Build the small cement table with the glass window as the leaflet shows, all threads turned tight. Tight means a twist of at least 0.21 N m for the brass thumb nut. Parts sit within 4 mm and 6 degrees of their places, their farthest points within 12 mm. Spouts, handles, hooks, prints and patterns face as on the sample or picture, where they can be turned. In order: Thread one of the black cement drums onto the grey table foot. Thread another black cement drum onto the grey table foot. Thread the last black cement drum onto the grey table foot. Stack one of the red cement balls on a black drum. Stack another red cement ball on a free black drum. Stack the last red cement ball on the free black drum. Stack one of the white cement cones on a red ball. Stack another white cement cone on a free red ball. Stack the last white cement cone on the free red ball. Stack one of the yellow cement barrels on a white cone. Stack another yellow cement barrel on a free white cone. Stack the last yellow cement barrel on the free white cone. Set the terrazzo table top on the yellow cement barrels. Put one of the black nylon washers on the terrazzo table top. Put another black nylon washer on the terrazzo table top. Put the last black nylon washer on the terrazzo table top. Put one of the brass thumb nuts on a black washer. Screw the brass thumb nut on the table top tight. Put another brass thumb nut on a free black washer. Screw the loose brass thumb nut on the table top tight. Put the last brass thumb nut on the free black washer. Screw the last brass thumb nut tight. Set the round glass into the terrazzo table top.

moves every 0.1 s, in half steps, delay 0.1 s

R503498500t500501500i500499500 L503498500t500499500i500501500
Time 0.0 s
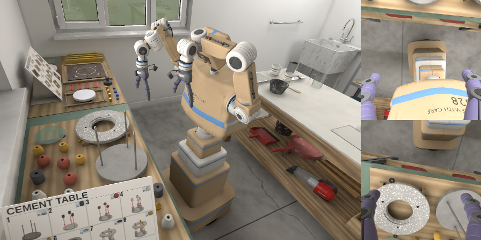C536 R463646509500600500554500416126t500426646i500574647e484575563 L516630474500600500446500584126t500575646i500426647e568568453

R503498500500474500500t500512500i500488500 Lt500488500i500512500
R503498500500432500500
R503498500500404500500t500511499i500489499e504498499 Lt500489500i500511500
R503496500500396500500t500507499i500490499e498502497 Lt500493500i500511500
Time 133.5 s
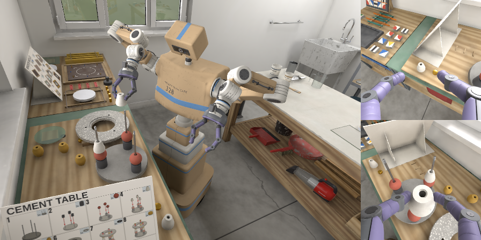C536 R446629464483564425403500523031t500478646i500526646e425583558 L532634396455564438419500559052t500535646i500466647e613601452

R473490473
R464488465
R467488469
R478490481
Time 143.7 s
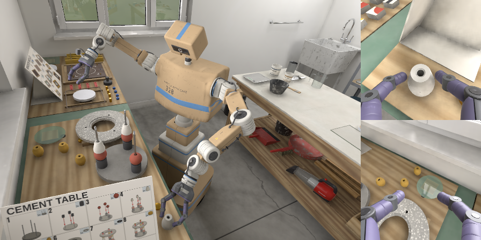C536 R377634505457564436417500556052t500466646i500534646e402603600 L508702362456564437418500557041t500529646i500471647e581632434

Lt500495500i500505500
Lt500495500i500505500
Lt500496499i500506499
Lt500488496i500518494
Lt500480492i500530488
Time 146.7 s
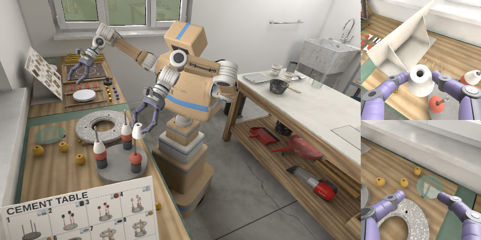C536 R376634505457564436417500556052t500466646i500534646e402603600 L473628411456565438419500558032t500524645i500475646e556588458

L501492504
hold
hold
L498498511
L493500525e488490517
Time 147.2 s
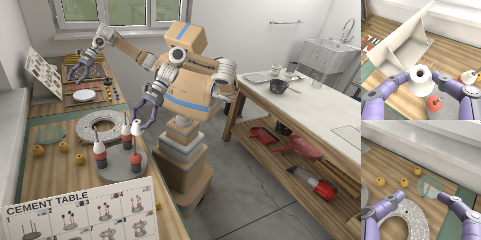C536 R376634505457564436417500556052t500466646i500534646e402603600 L472627412456565438419500558032t500524645i500475646e556587459

L484502542e480484527
L479504553e475484533
L484514542e479490526
L492526526e484498512
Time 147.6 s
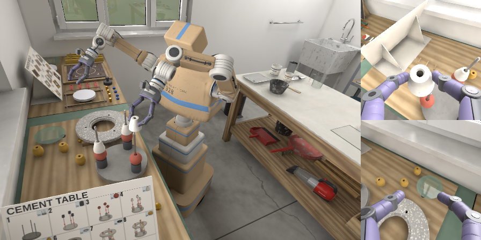C536 R376634505457564436417500556052t500466646i500534646e402603600 L467629422456564438419500558032t500524645i500475646e552584465

L501528512e490506497
L502528506
L504522502
L503520500
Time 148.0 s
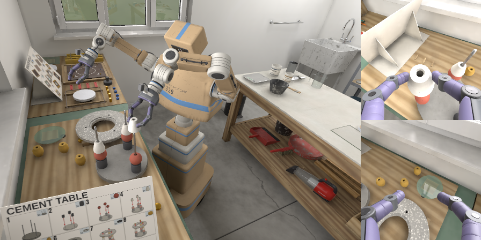C536 R376634505457564436417500556052t500466646i500534646e402603600 L467635423456564438419500558032t500524645i500475646e551585464

L503520500
L503524500
L506538501
L506556501
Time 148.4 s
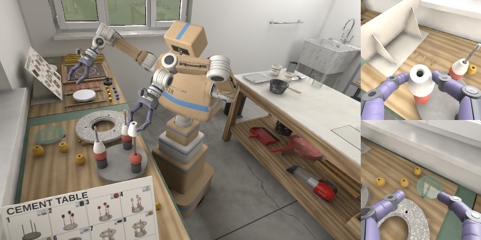C536 R376634505457564436417500556052t500466646i500534646e402603600 L467640423456564438419500558032t500524645i500475646e550587461

L504568499
L503568500
L503572500
L503570500
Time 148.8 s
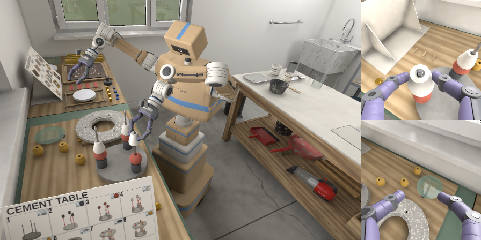C536 R376634505457564436417500556052t500466646i500534646e402603600 L467655423456564438419500558032t500524645i500475646e548594457

L502560503
L504546502
L504532502
L504518502
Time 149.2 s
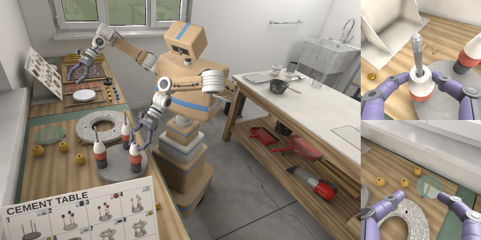C536 R376634505457564436417500556052t500466646i500534646e402603600 L467667423456564438419500558032t500524645i500475646e545600455

L503506500
hold
hold
Lt500484495i500526490
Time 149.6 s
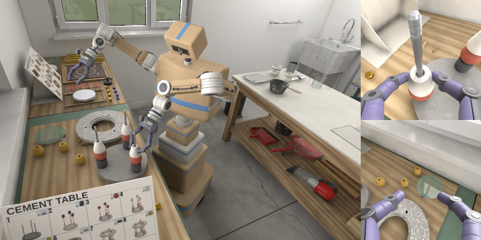C536 R376634505457564436417500556052t500466646i500534646e402603600 L467669423456564438419500558032t500524645i500475646e545600454

Lt500495499i500509498
Lt500501500i500499500
Lt500503500i500497500
Lt500504500i500495500
Lt500509500i500492500
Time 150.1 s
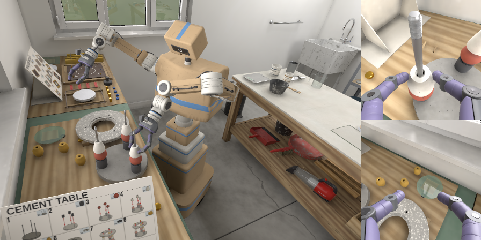C536 R376634505457564436417500556052t500466646i500534646e402603600 L467669423456564438419500558039t500527646i500472647e545600454

hold
Lt500505500i500496500
hold
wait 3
R504506492t500495500i500505500 L505486504
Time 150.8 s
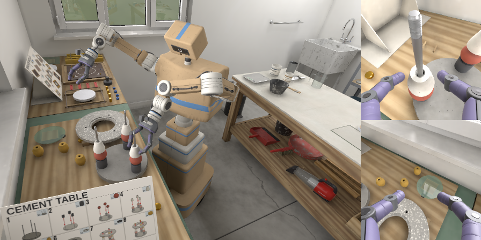C536 R376634505457564436417500556052t500466646i500534646e402603600 L467669423456564438419500558052t500534646i500466647e545600454

R503518480 L512470506
R501538462i500504500 L523446508
R499556446 L538428507
R498570434e491512444 L556422495
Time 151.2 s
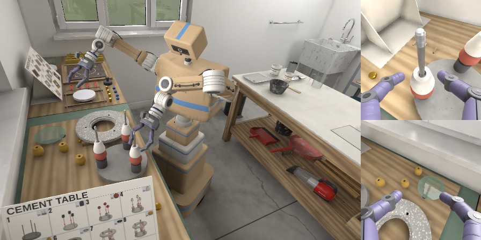C536 R376640499457564436417500556061t500461646i500539646e400605594 L470662424455564438419500558052t500534646i500466647e550594455

R496576428 L574424482
R497578425 L586438468500500500500
R497580425498502501500 L593450461
R497580425 L597460456
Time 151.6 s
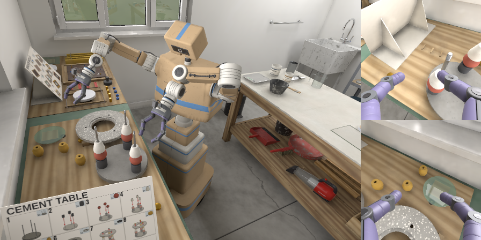C536 R375657484457565437417500556061t500461646i500539646e399609580 L485648419455564438419500558052t500534646i500466647e570589452

R497580425 L598464454
R495582426 L597462456
R495580429 L596462458
R495580436 L598464457
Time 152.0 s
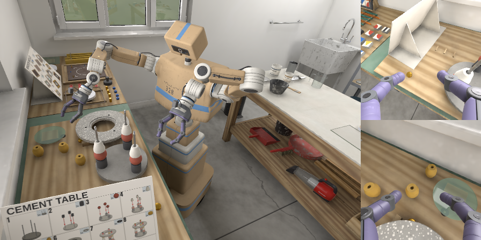C536 R373675468456565437418500557061t500461646i500539646e400618563 L505640410455564438419500558052t500534646i500466647e592592450

R493568448 L595470454
R494552465 L591476455
R496534481 L582482459e563528508
R498514494 L557488473
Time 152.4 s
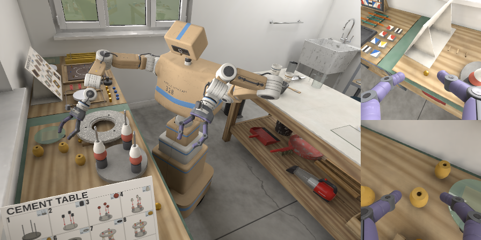C536 R372688458456564437418500557061t500461646i500539646e402625555 L525635400455564438419500559052t500534646i500466647e610599451

L535492484
L517496492
hold
L500496503498500501500
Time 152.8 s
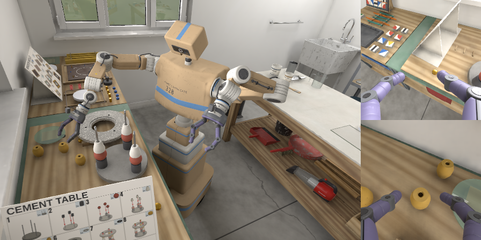C536 R372690457456564437418500557061t500461646i500539646e402626554 L532634396455564438419500558052t500534646i500466647e613601452

hold
hold
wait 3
R498496504 L498498504
hold
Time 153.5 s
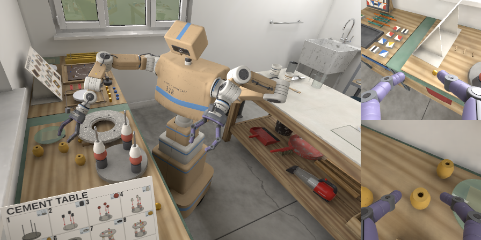C536 R372690457456564437418500557061t500461646i500539646e402626555 L531634396455564438419500559052t500534646i500466647e613601452

hold
hold
R500508500
R500520497
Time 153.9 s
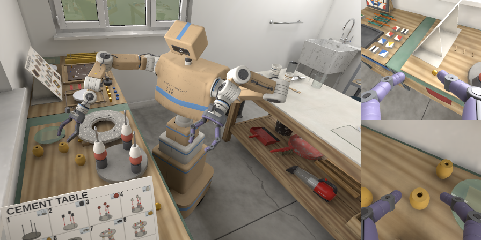C536 R371690457456564437418500557061t500461646i500539646e402626554 L531634396455564438419500559052t500534646i500466647e613601452

R498532494
R495540494
R496542491
R494538492
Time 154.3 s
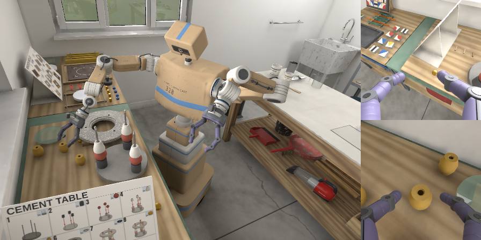C536 R370699455456564437418500557061t500461646i500539646e403631551 L531634396455564438419500559052t500534646i500466647e613601452

R495532494
R498522497
R497508500
hold
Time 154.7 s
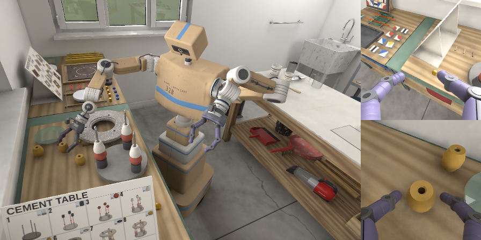C536 R369704453456564437418500557061t500461646i500539646e404635549 L531634396455564438419500559052t500534646i500466647e613601452

hold
R502498503
Rt500505500i500495500
hold
Rt500505500i500495500
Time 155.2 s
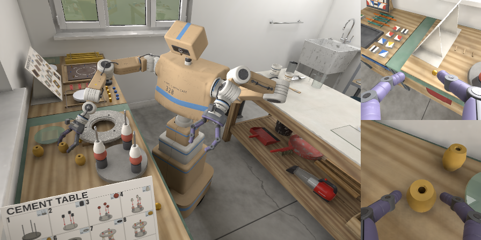C536 R369704453456564437418500557055t500464646i500536647e404635549 L531634396455564438419500559052t500534646i500466647e613601452

R500496503t500505500i500495500
Rt500505500i500495500
Rt500505500i500495500
Rt500505500i500495500
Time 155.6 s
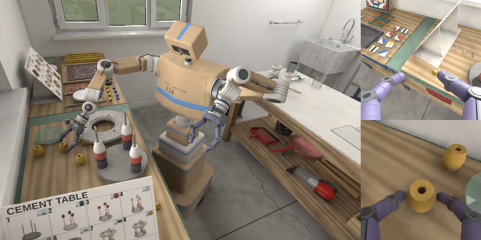C536 R369704453456564437418500557046t500469646i500531647e404635549 L531634396455564438419500559052t500534646i500466647e613601452

Rt500502500i500499500
Rt500508498i500488497
Rt500516495i500476492
Rt500522492i500467487
Ri500468488
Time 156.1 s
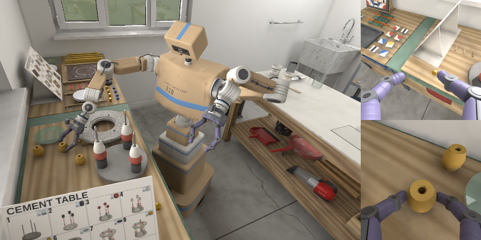C536 R369704453456564437418500557040t500472646i500529646e404635549 L531634396455564438419500559052t500534646i500466647e613601452

Rt500522492i500468488
hold
hold
R505486504
R511472504500498500500
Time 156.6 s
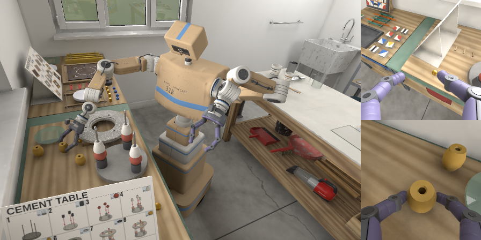C536 R370704453456564437418500557039t500473645i500529646e404635549 L531634396455564438419500559052t500534646i500466647e613601452

R526452505500494500500
R542436506500492500500
R556424505500490500500
R565418504500488500500e503446508
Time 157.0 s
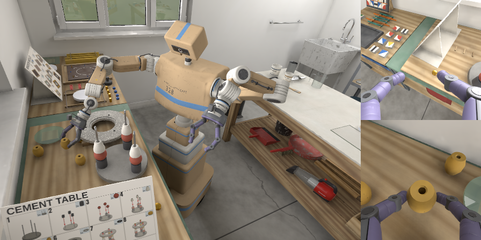C536 R376694454459564435415500553039t500473645i500529646e403627553 L531634396455564438419500559052t500534646i500466647e613601452

R572414504500488500500e508444507
R574416505500488500500e511446504
R572420504499488498500
R572420504500488497500
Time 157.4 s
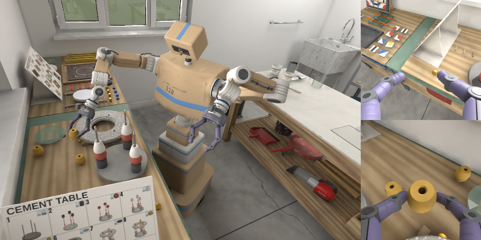C536 R391677454464563431411500546039t500473645i500529646e404615555 L531634396455564438419500559052t500534646i500466647e613601452

R575418504502488499500
R575418504500488500500
R577418503500488500500
R577420503500488500500
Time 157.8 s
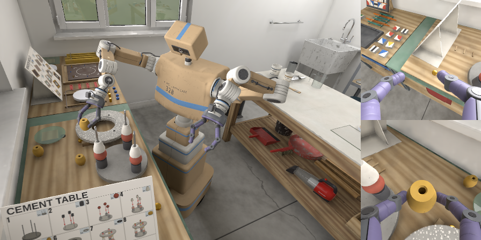C536 R406661455471563428408500538039t500473645i500529646e408605555 L531634396455564438419500559052t500534646i500466647e613601452

R574420502500488500500
R574420502500488500500
R572420504502488499500
R572422504502488499500
